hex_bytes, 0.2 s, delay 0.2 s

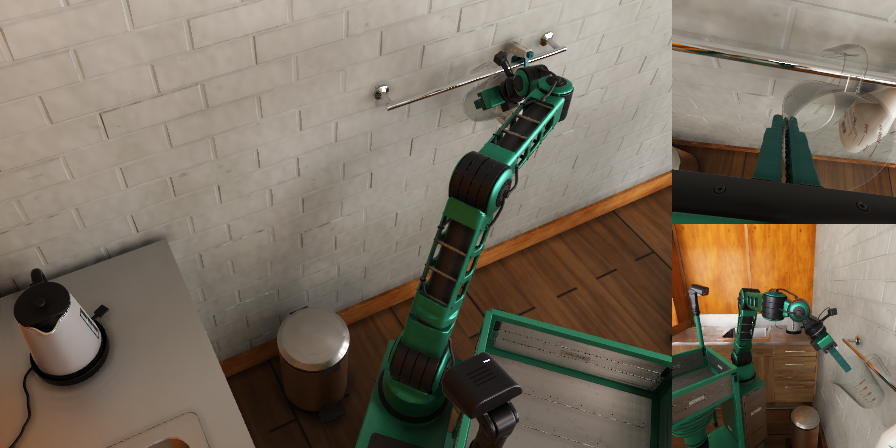R 411 1192 1412, -22 76 61, 91 -7 42, 5. Camera 1442, 1 77 63, 100 -1 0

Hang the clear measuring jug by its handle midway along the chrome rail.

7E07EA8A7800800800F80
